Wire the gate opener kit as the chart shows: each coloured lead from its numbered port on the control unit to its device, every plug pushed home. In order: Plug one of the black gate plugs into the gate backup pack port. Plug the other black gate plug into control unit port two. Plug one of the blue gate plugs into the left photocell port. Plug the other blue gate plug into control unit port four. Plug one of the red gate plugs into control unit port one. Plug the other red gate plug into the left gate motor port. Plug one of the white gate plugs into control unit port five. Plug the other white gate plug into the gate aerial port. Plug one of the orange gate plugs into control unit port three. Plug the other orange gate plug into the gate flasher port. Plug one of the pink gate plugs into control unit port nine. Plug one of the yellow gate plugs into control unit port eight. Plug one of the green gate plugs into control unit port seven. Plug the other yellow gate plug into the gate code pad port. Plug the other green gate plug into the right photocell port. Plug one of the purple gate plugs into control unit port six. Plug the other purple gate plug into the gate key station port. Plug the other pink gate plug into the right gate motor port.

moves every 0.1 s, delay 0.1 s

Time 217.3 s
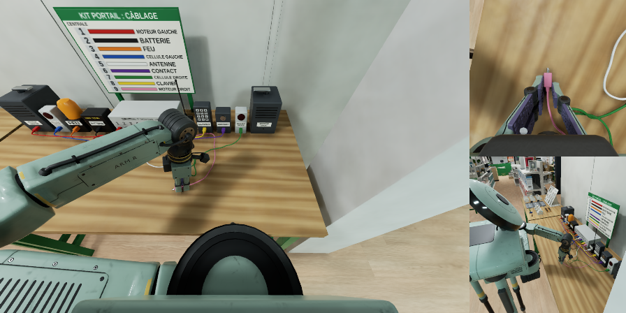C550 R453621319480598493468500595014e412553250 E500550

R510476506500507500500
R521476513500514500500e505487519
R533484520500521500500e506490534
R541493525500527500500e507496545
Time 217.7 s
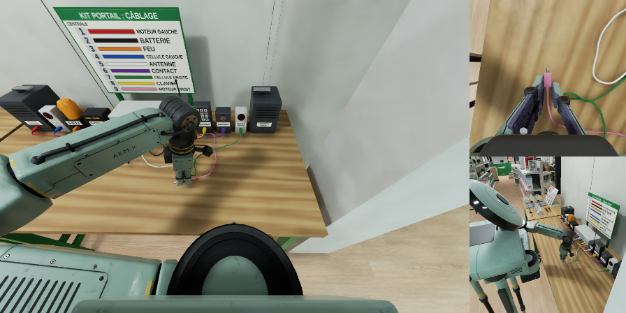C550 R461612324479598497486500599014e414548258 E500550

R544499528500529500500e509500550
R545500528500529499500e512502549
R544500527500529499500e514503546
R544500527500529499500e517503545
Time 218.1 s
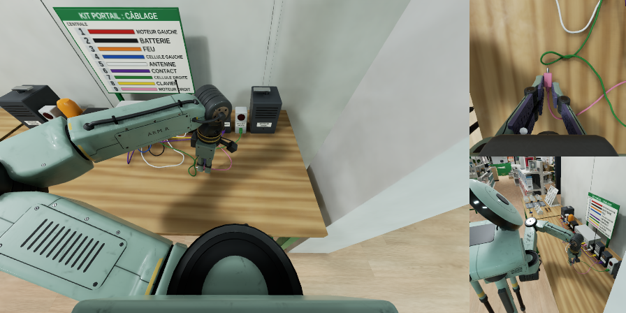C550 R478612334479598504524501597014e419549280 E500550

R544500528501529500500
R545500528501529499500
R544500527500529499500
R543500527500529499500e524505536
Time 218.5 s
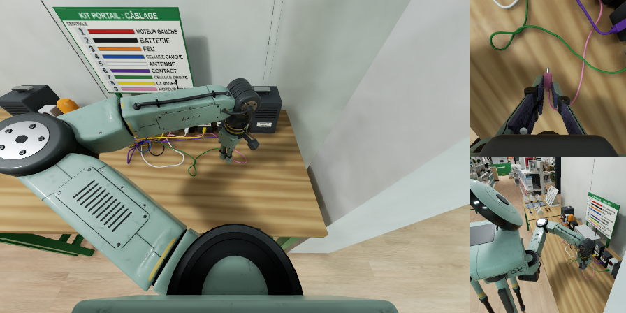C550 R500612347484598513567501574014e428551299 E500550

R543500528501529500500
R543499528501529500500
R543500528501528499500
R542500528501528499500e526508527
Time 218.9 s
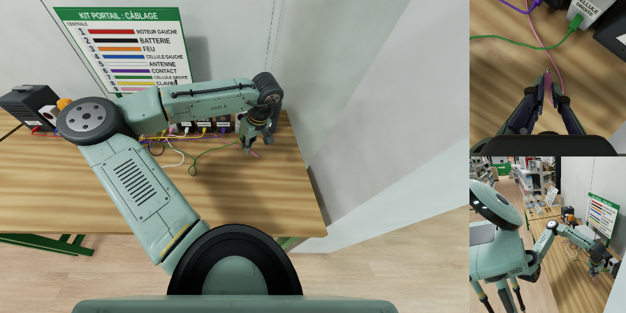C550 R518612359491598518592501540014e440554313 E500550

R538502528501527499500e525507523
R531505528501525500500
R518508525500519500500
R508509521500514499500
